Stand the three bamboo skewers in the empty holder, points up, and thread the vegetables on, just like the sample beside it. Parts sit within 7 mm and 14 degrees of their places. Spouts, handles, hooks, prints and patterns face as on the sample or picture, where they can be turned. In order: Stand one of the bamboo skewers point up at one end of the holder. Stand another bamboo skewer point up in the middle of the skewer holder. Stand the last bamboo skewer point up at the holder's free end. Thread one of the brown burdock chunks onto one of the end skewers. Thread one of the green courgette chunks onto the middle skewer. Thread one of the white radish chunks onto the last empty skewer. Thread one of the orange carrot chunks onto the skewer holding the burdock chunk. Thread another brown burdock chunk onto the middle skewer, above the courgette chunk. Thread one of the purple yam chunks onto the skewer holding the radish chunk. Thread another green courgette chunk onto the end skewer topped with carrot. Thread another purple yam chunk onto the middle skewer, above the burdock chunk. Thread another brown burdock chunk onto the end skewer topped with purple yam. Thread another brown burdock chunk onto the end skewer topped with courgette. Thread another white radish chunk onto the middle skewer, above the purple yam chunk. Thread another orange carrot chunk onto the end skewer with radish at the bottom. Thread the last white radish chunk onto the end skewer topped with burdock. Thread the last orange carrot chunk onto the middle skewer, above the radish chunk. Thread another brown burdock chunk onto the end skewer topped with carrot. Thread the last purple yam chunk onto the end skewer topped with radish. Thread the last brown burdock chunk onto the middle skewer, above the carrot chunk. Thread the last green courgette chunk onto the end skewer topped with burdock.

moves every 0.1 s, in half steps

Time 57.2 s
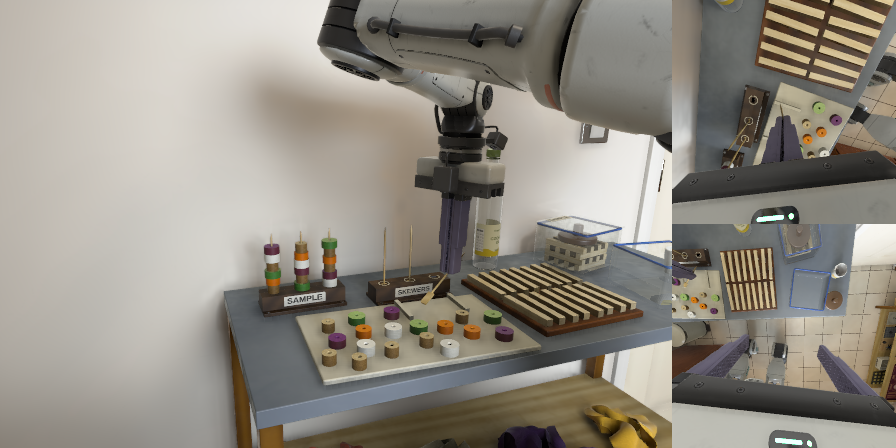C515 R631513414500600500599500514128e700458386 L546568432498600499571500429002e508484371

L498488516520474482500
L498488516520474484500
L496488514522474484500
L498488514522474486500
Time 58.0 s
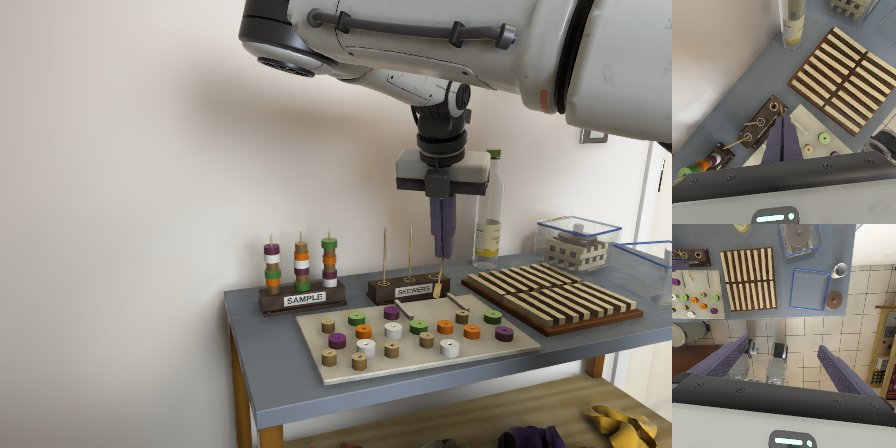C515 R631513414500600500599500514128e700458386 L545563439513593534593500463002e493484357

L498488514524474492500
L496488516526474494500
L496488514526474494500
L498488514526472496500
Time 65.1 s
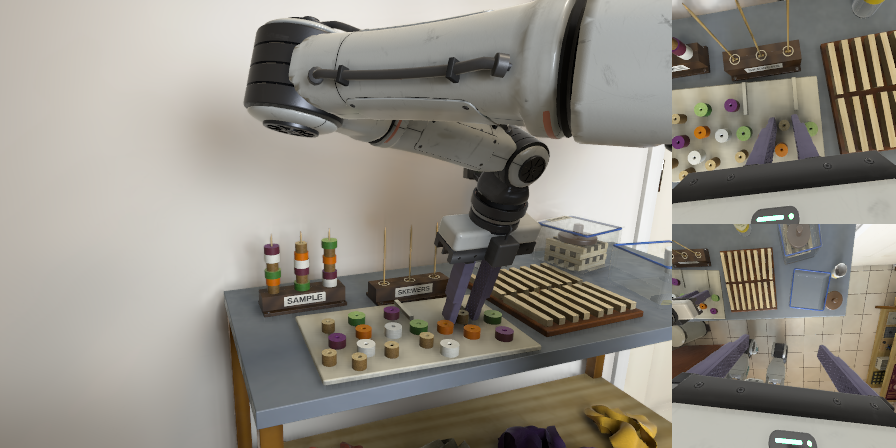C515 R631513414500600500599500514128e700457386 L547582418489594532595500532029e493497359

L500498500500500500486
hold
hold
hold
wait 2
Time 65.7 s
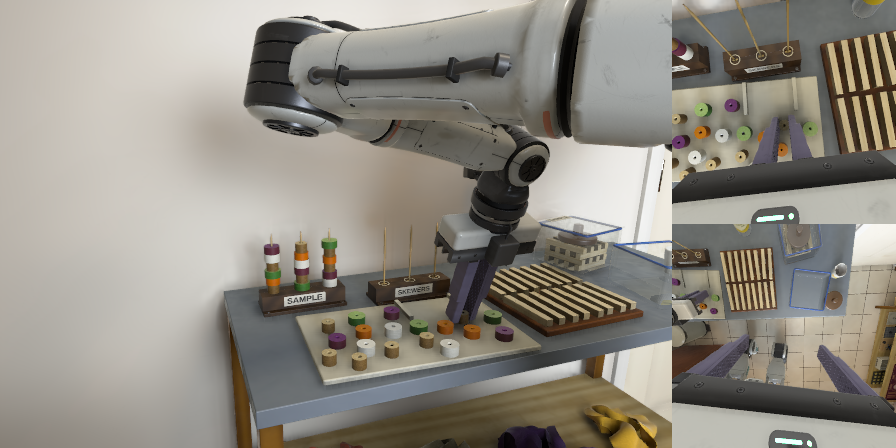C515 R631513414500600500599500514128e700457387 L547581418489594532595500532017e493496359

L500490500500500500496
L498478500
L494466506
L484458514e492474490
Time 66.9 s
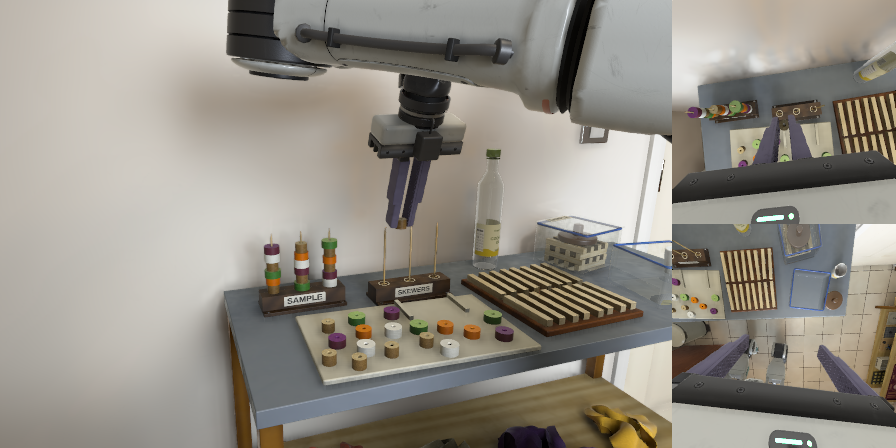C515 R631513414500600500599500514128e700457387 L524549439490594532595500532017e490485354

L464470532e506486502
L476486522
L488496510
hold
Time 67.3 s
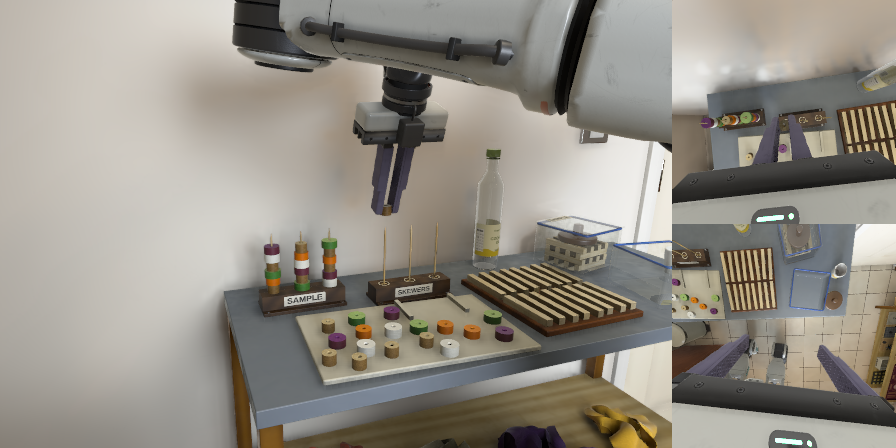C515 R631513414500600500599500514128e700458386 L520546443489594532595500532017e492483355

hold
L500502500
hold
hold
L500510500
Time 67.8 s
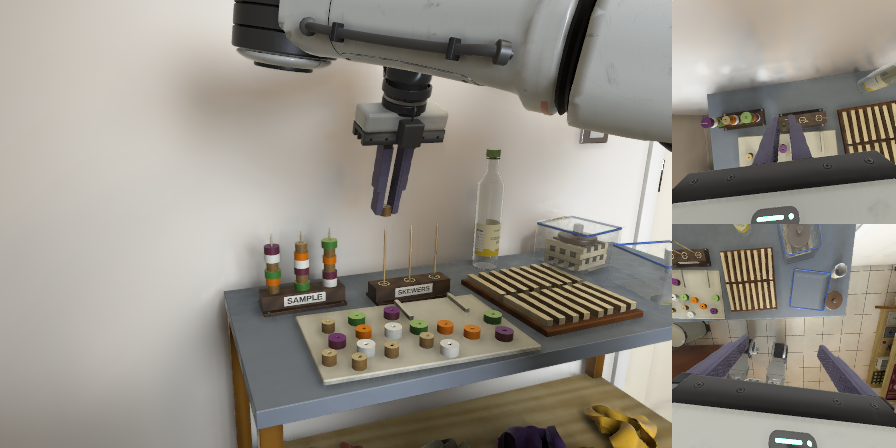C515 R631513414500600500599500514128e700458386 L520546443489594532595500532017e492483355

L502520502
L500528502
L500532500
L500536498
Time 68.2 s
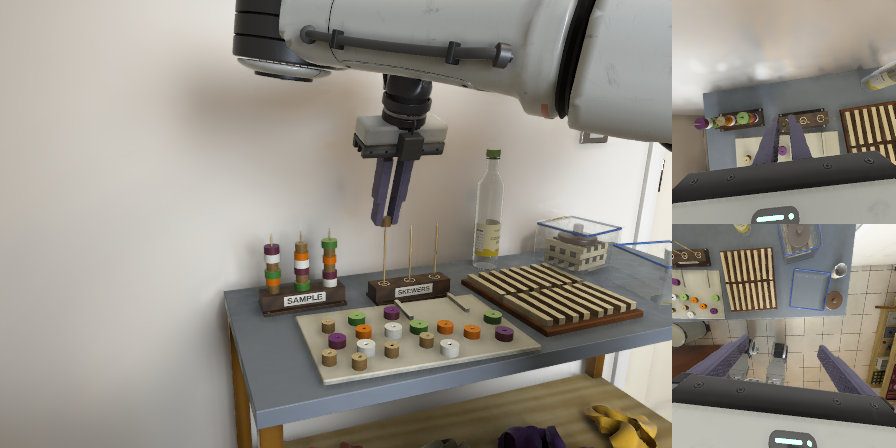C515 R631513414500600500599500514128e700458386 L520552443489594532595500532017e491486355

L500538500
L498544498
L498544498
L498530498
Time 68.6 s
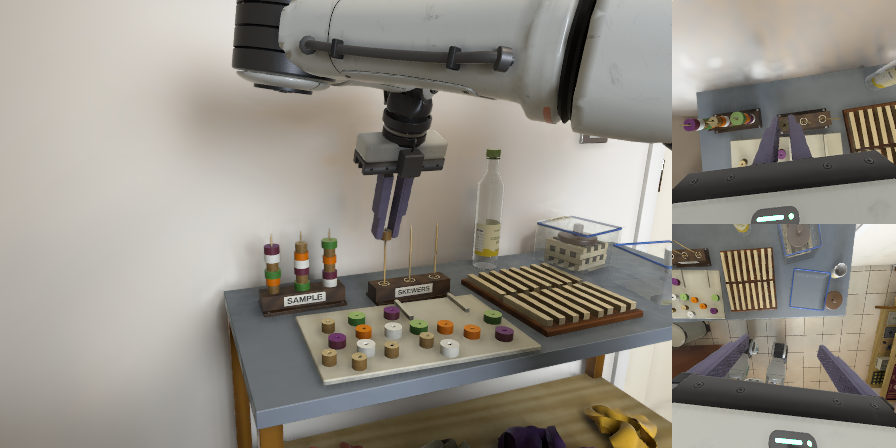C515 R631513413500600500599500514128e700458386 L520557443489594533595500532017e491488356

hold
hold
L498524496
L498536496
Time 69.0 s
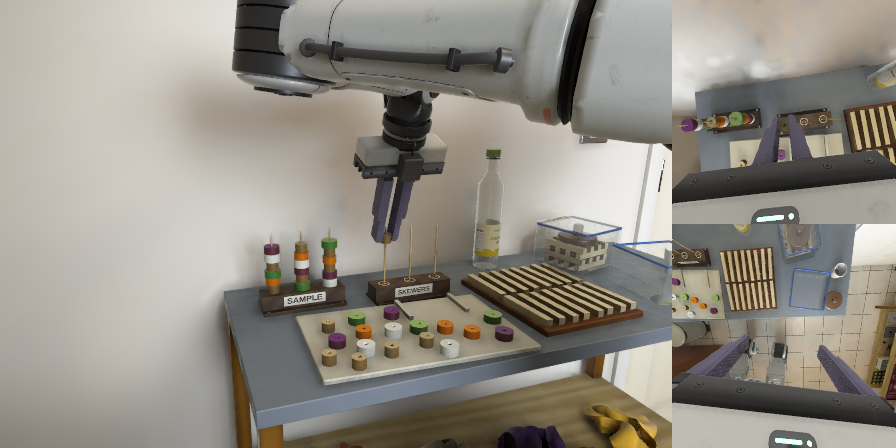C515 R631513413500600500599500514128e700458386 L520558443489594533595500532017e491489356

L498552498e502510504
L498566498
L500570496
L500570496
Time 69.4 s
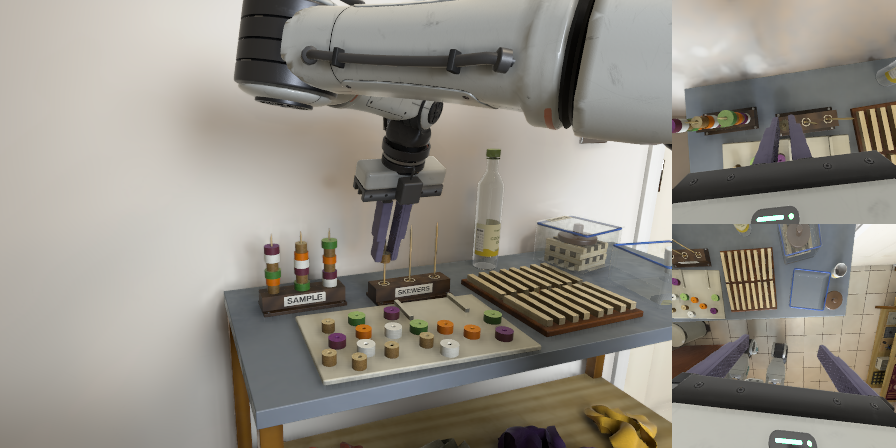C515 R631513413500600500599500514128e700458386 L520568443489594533595500532017e491492356

L500562496496502500500
L500552496
L500544496494500498500
L500538498
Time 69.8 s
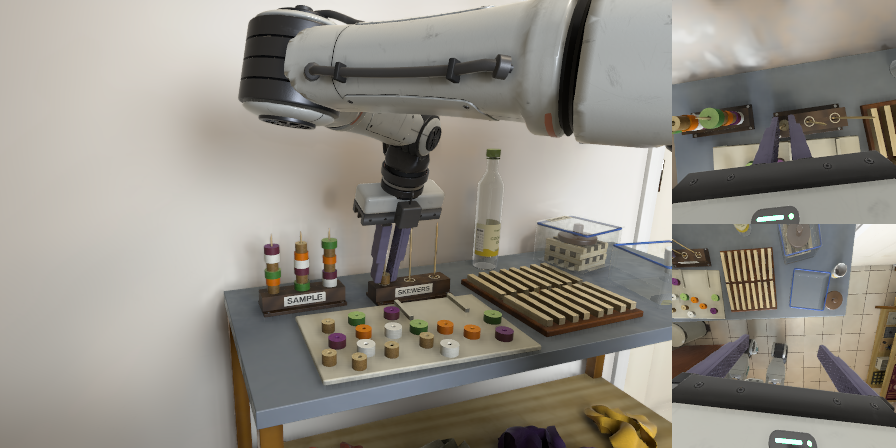C515 R631513413500600500599500514128e700458386 L520576443489594532595500531017e492495358

L500528498
hold
hold
L500514498498500500500
L500502500500500500511
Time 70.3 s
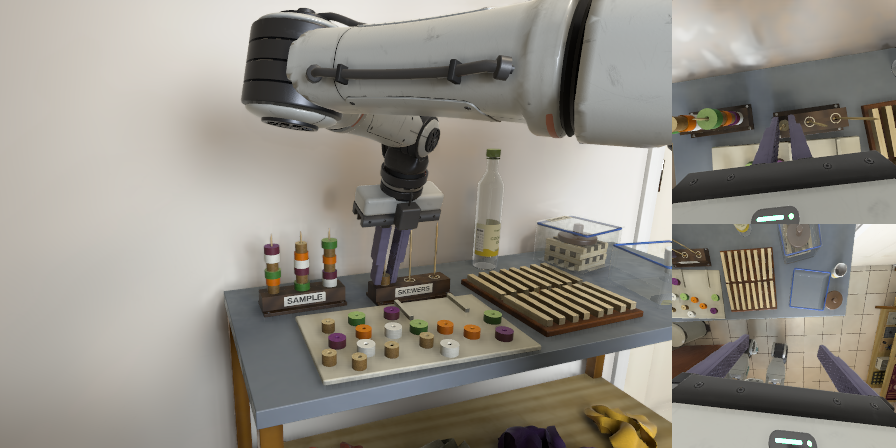C515 R631513413500600500599500514128e700458386 L520576443489594531595500532017e492496358

L500500500
hold
hold
L502500500
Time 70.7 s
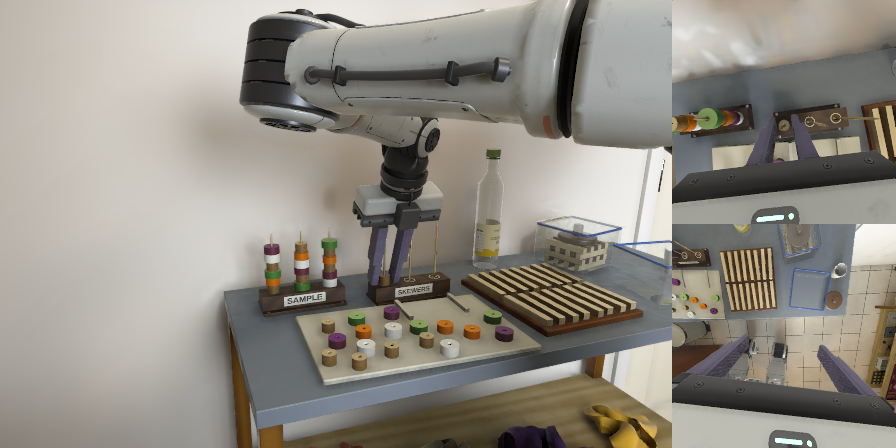C515 R631513413500600500599500514128e700458386 L520576443489594531595500532028e492496358

L504500490
L508498478
L506498464
L498496452500500502508e478490468
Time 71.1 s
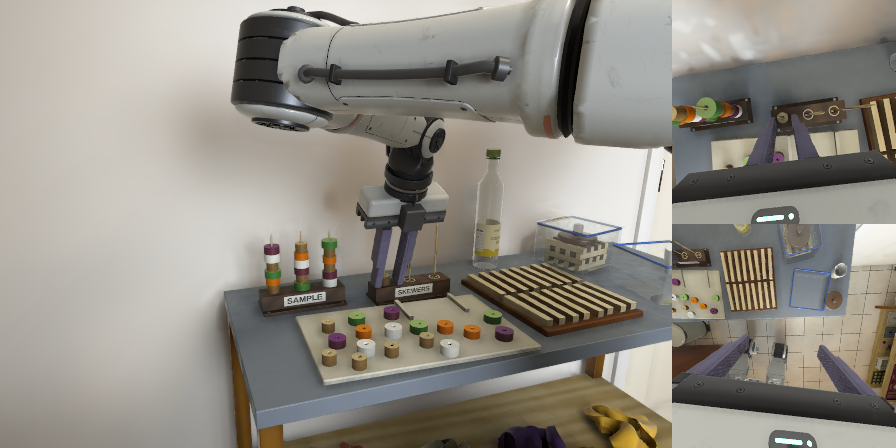C515 R631513414500600500599500514128e700458386 L521576439490594532595500531028e490495355

L476494438e464488444
L456492430502500500500e458492426
L448494430
L452494438
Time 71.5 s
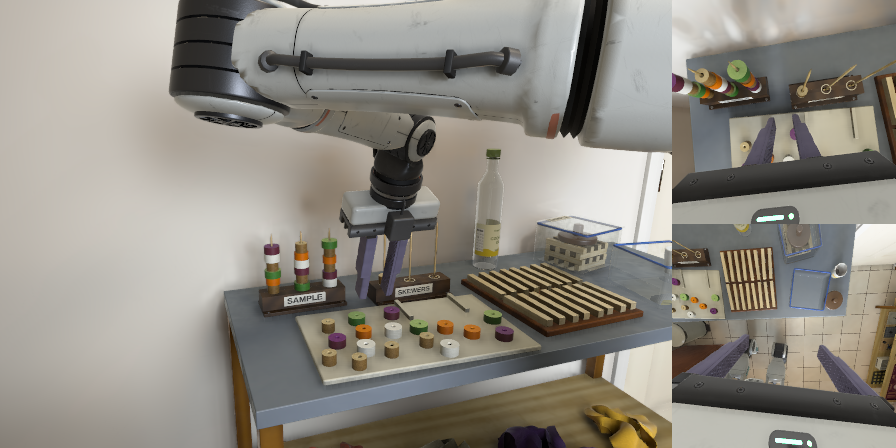C515 R631513413500600500599500514128e700458386 L513575424489594533595500531036e482494341

L464494458
L478498474
L490500488
hold
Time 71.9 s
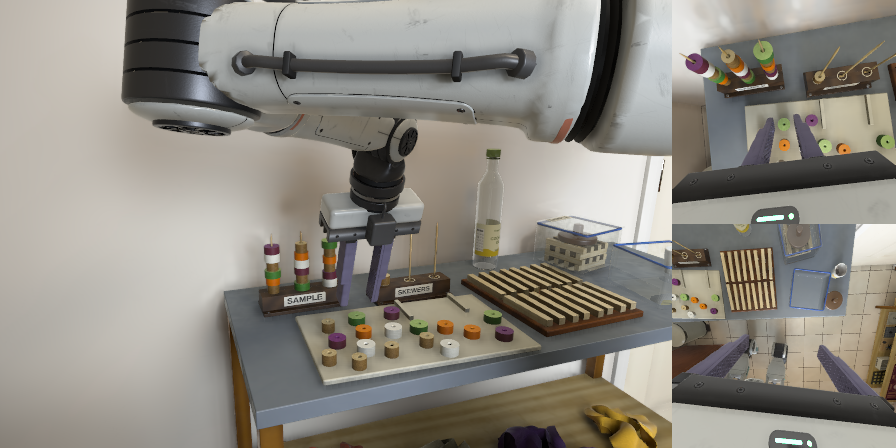C515 R631513414500600500599500514128e700458386 L508574418489594533595500531036e479494332

hold
L498508500
L498516500
L498526500
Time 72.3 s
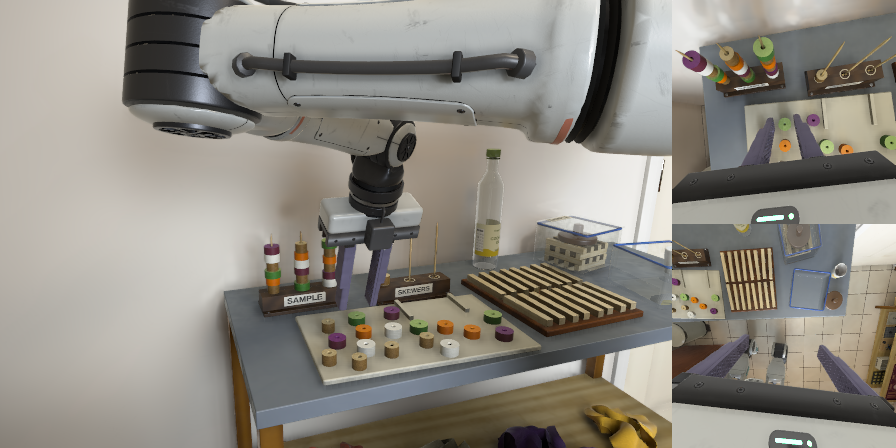C515 R631513414500600500599500514128e700458386 L508576418489594533595500531036e479495332

L498532500
L498528500
L500518500
hold
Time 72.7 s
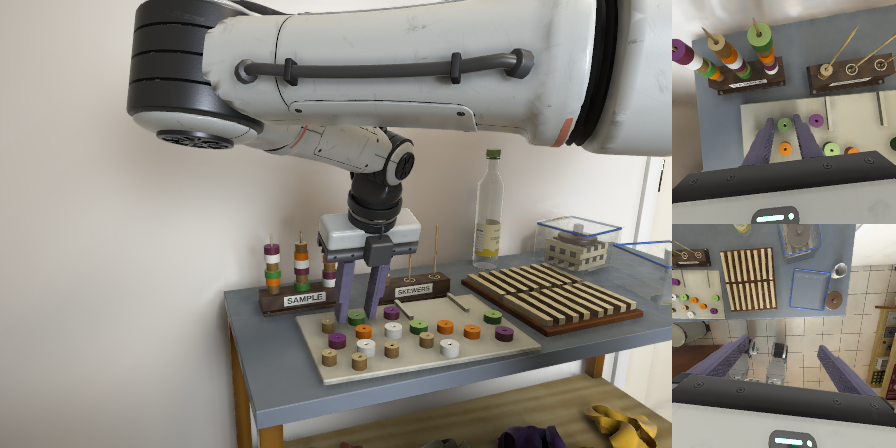C515 R631513414500600500599500514128e700458386 L507581418489594532595500532036e479496333

hold
L500500500
L500500500500500500484
hold
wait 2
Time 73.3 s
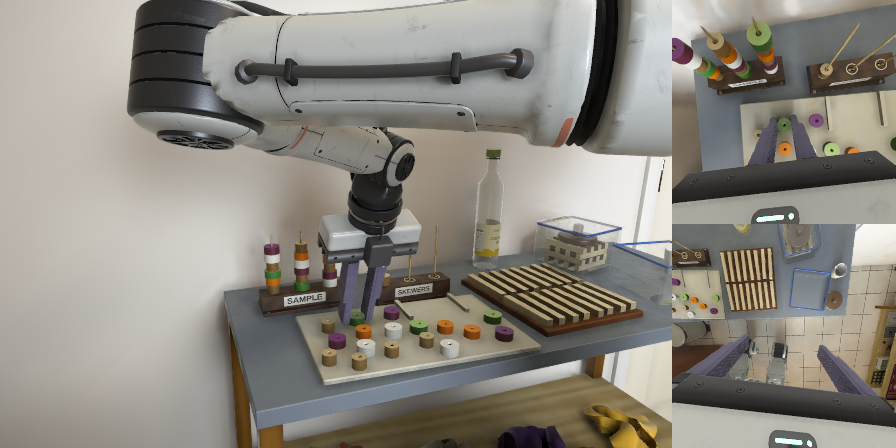C515 R631513414500600500599500514128e700458386 L507581418489594532595500532024e479497333

hold
hold
L500500500500500500495
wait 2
L500488500
L502476502
L508462508
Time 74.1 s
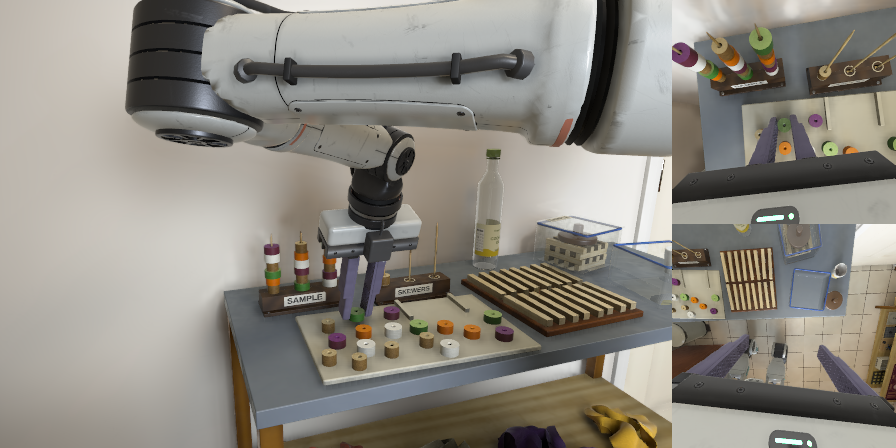C515 R631513414500600500599500514128e700458386 L507579418489594533595500532023e479496333

L516454518
L530442536
L542432550e524468556
L548428558
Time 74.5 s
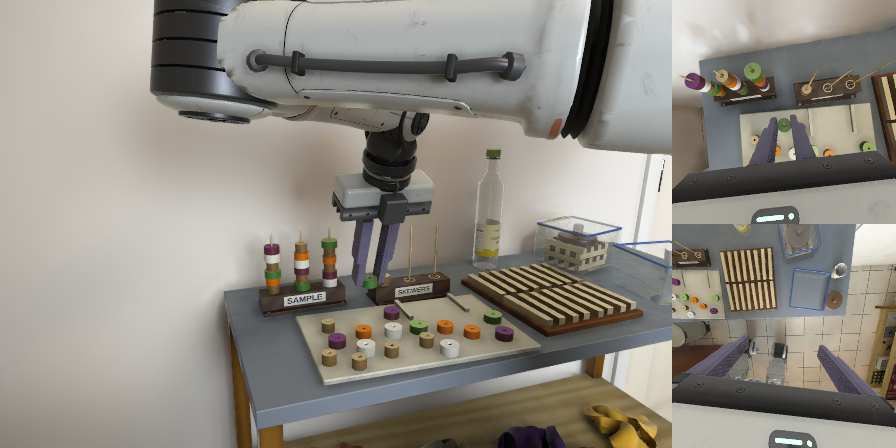C515 R631513414500600500599500514128e700458386 L514567425489594532595500531023e482491340

L550428558
L550428560
L550430560
L546442556
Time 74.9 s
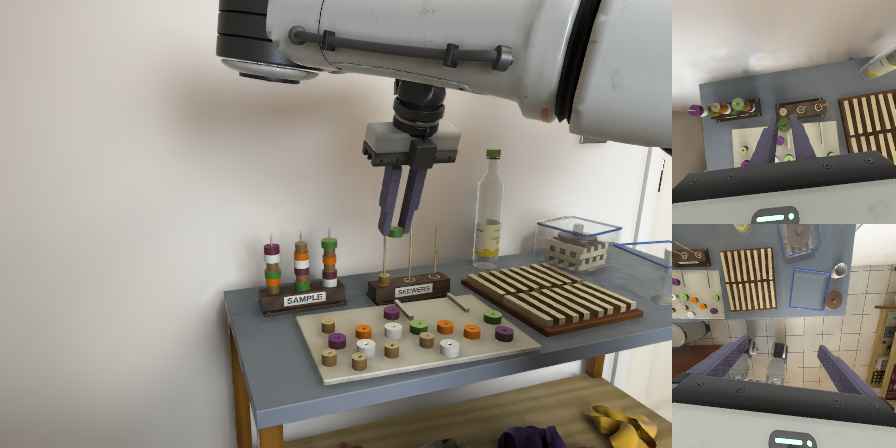C515 R631513414500600500599500514128e700458386 L525551438489594532595500532023e490485354

L538456550
L528476538
L516494526
L506500512
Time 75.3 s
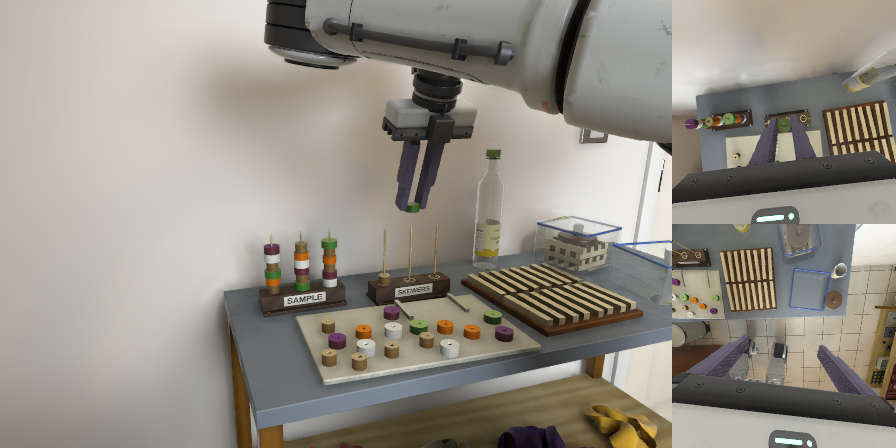C515 R631513414500600500599500514128e700458386 L531545446489594532595500532023e497483362

L502500504
hold
hold
L500512500
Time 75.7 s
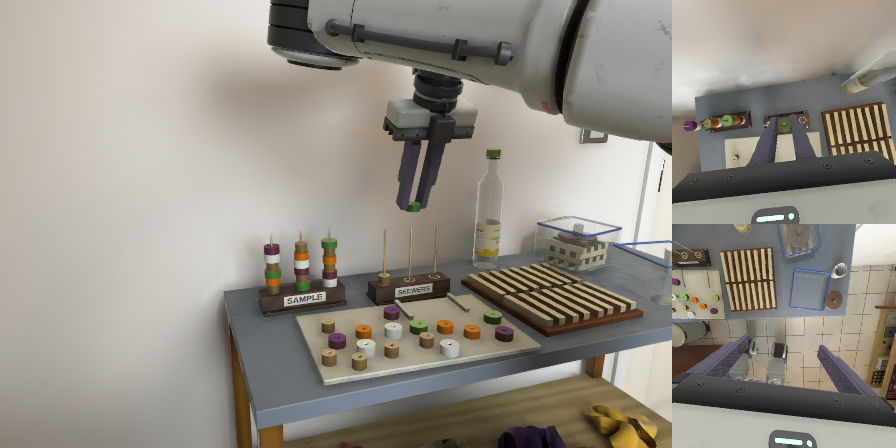C515 R631513414500600500599500514128e700458386 L532545447489594533595500531023e498483362

L498524500
L498532500e498506500
L500534500
L502538500
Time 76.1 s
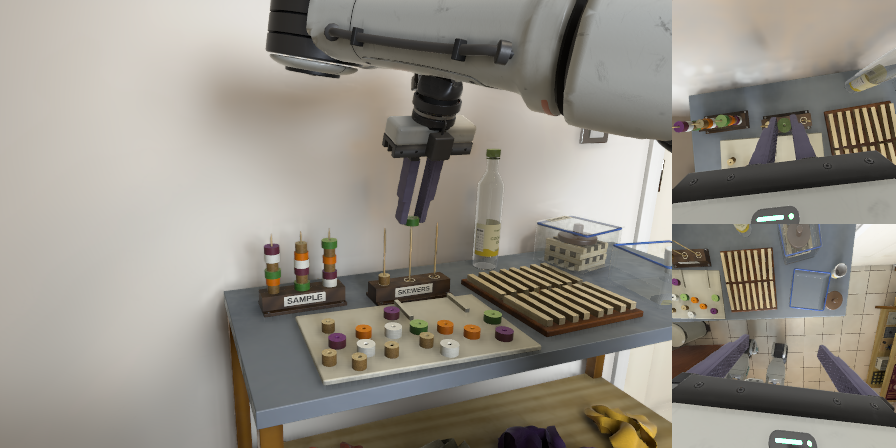C515 R631513413500600500599500514128e700458386 L531552447489594532595500532023e497484362

L500540500
L498540498
L498540498
L498526498
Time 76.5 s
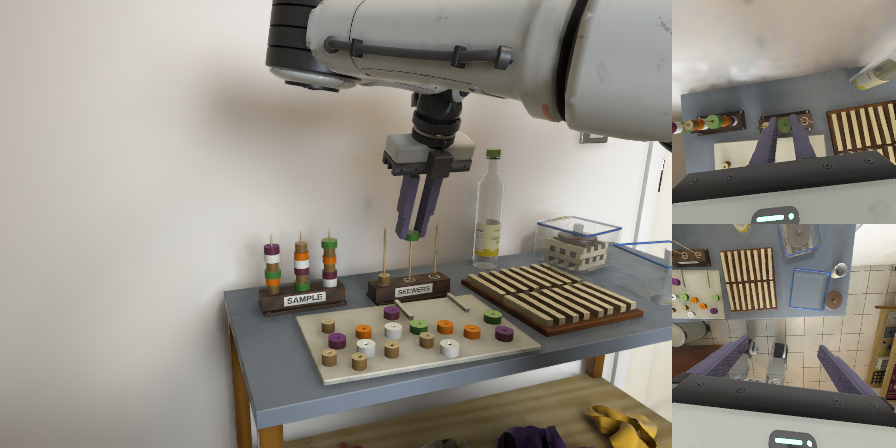C515 R631513413500600500599500514128e700458386 L532558447489594533595500531023e497487362

hold
hold
hold
L500522498
L500538498
